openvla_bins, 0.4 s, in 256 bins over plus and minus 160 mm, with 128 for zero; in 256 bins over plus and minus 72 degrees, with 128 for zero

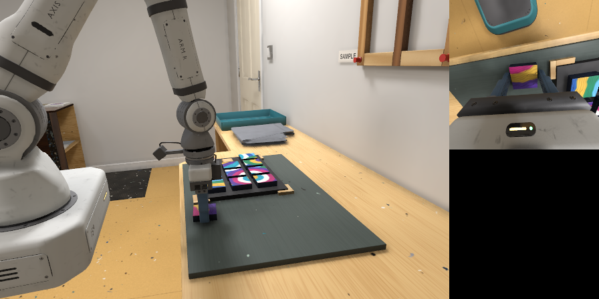R -47 140 695, 6 96 28, -6 -28 96, 60. Base. Camera 1156, -6 -96 -28

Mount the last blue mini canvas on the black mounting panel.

128 128 128 128 128 128 105 128 128 128
